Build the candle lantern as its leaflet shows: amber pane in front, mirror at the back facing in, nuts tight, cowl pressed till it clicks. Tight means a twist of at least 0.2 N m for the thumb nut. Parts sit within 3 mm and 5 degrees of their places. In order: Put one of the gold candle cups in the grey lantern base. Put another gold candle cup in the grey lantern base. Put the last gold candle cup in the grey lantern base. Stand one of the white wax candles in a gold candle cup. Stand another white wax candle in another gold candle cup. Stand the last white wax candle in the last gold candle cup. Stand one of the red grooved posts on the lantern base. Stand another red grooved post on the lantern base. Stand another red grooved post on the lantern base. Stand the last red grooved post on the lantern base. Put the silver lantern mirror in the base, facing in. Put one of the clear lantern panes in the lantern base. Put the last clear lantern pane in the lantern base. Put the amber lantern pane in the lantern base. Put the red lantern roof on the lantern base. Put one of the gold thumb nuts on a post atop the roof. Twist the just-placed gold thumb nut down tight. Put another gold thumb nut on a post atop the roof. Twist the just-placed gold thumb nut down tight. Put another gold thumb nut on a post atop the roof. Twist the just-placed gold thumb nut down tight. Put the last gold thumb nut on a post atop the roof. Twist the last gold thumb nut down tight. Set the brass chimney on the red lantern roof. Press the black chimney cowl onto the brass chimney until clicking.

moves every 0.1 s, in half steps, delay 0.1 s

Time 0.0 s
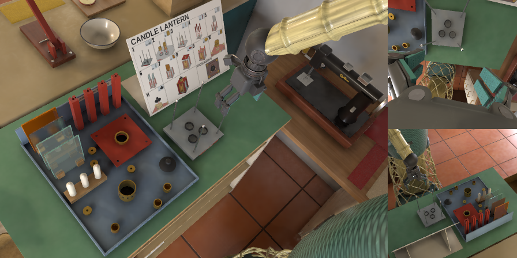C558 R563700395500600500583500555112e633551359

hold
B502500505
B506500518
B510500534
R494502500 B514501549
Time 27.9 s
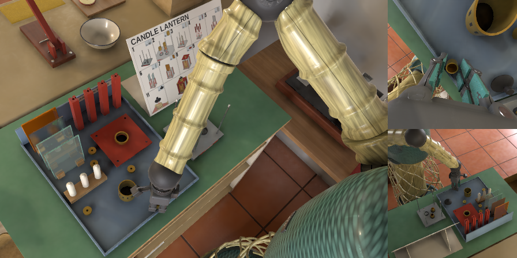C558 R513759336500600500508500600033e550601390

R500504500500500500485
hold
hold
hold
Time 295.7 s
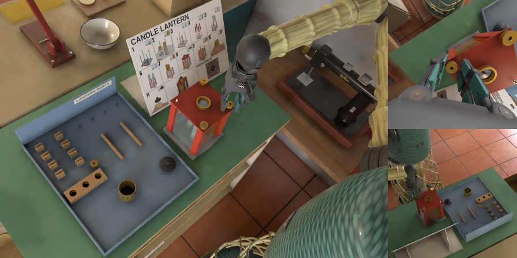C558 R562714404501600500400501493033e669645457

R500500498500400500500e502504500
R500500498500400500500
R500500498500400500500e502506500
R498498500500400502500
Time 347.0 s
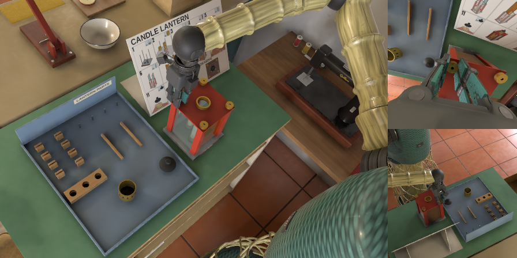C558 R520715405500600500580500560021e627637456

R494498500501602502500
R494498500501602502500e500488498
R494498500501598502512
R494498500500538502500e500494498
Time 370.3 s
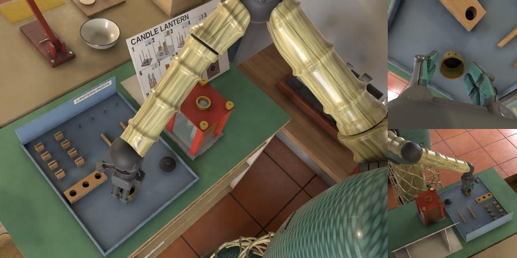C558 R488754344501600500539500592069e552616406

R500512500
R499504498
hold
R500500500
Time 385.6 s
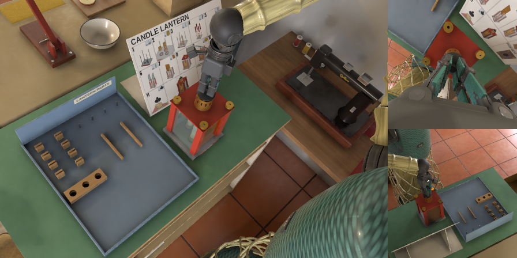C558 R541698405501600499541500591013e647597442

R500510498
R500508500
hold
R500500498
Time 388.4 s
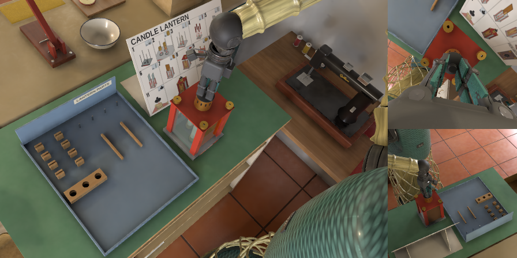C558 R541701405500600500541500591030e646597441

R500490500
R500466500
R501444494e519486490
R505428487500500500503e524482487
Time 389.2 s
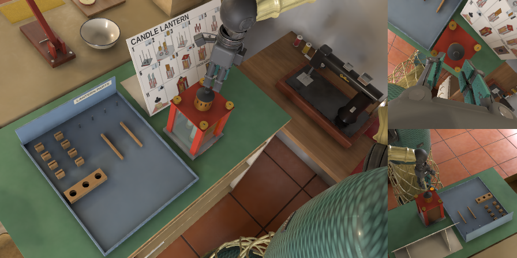C558 R544681400501600500541500591042e654591437

R532446446499500498507e526478480
R525460457499500498500e518484484
R517474471
R507488487
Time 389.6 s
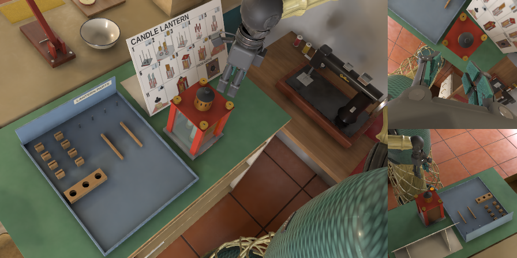C558 R551670390500600500541500591060e660587433

hold
hold
hold
hold
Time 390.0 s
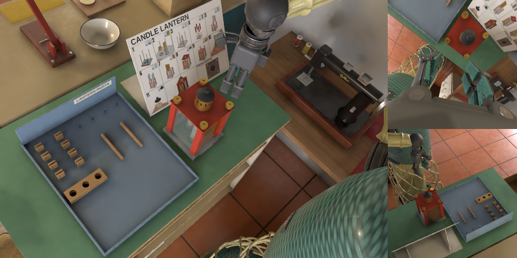C558 R552668388501600499541500591060e661586432

hold
hold
hold
hold
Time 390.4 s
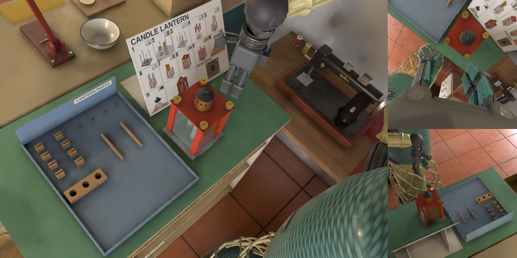C558 R552668388501600499541500591060e661586432

hold
hold
hold
hold
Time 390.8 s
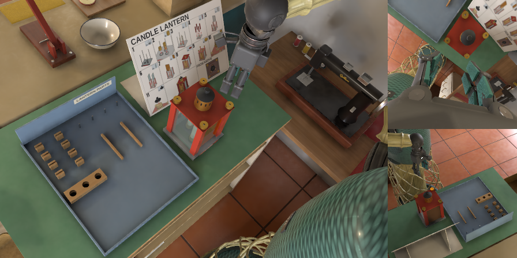C558 R552668388501600499541500591060e661586432

done
